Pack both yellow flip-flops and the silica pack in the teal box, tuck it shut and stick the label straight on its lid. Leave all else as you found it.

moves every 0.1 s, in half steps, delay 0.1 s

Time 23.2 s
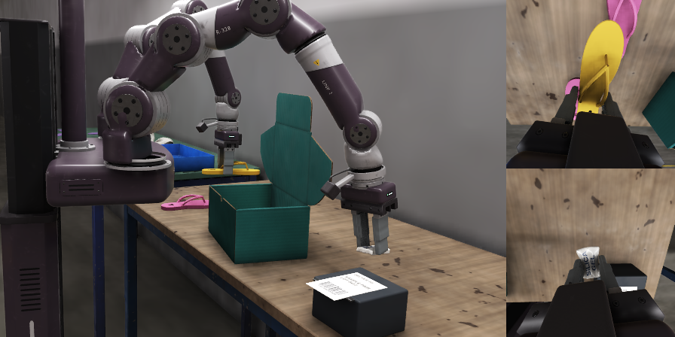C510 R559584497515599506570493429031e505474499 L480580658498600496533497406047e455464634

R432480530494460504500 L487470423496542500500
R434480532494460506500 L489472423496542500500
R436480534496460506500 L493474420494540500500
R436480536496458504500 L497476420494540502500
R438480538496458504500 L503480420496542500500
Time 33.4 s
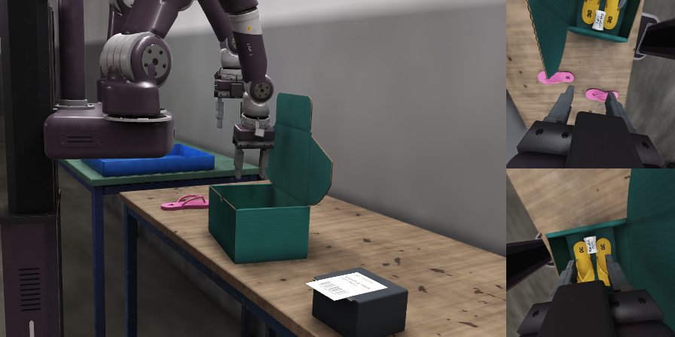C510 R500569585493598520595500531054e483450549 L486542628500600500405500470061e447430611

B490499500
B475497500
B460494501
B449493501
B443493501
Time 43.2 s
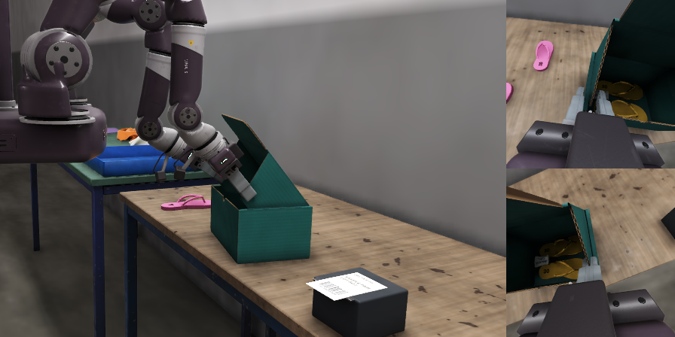C510 R502571540561577520531501405001e461457524 L483571595580554526531500405026e441469580

L498496500505500486500
hold
Re502500500 Le492500500
L498498498500500500474
hold
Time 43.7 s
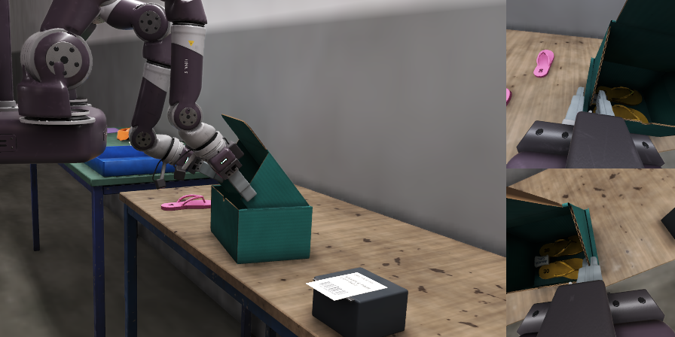C510 R502571540561577520531501405001e461457524 L483571596584547527531501405021e441475579

R498500498
hold
R498500498500502502522
hold
L498500502
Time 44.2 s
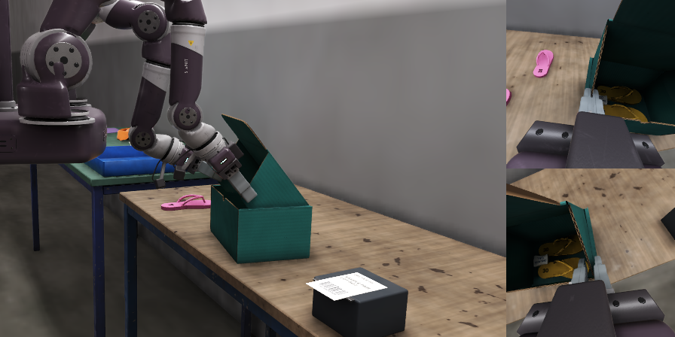C510 R501571540560577520531501405024e461457524 L483571595584547527530501405002e441475579

hold
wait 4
R498498502
hold
hold
hold
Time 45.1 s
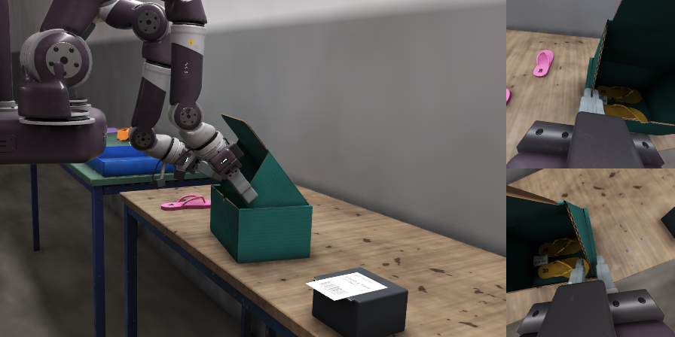C510 R501571540560578520530501405023e461457524 L483571595584547527530501405002e441475579

R482476497503498488500
R466454494505492478500
R456438503505482476500
R457432517503472480500
R457428527501464484500
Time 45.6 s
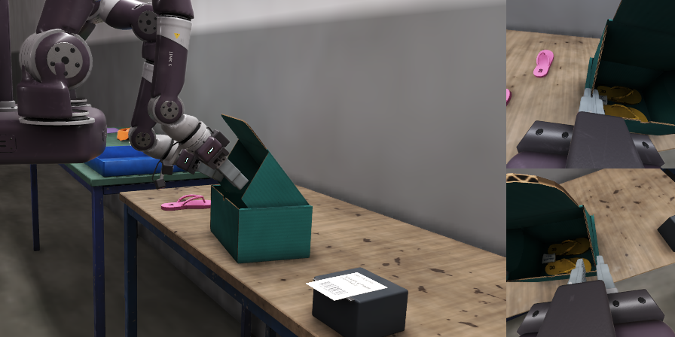C510 R495561540568568528538499408023e456454523 L483571595584547527530501405002e441476579

R456428531499462486500
R456428533499460486500
R456428535499460488500
R456428535499458488500
R460428534497460486500
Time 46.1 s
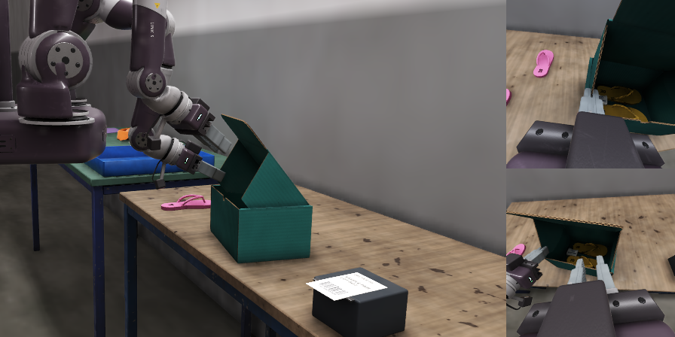C510 R484543548562561550567493426023e444440516 L483571595584546527530501405002e441476579

R476430537497464486500
R498434542495468484532
R533438550493476482500
R562442559491482479500
R574452562489486477500
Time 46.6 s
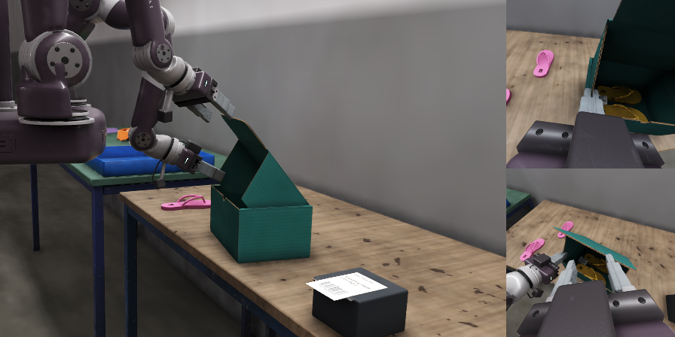C510 R485526559555555563582479447055e433430507 L483571595584546527530501405002e441476579

R570468560489486475500
R549502551485484475500
R524530541480480473500
R491544523477478475500
R466546506475478477500
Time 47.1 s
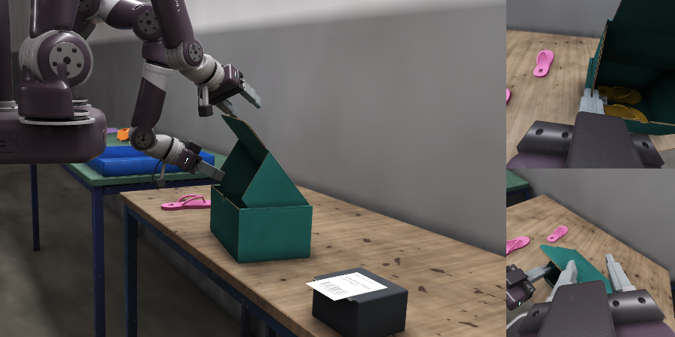C510 R498526572557551564582455465055e439433513 L483571595584547527530501405002e441476579

R462548500473478480500
R472550504471476482500
R486552509471476484500
R499552512471474486500
R509548516471474486500
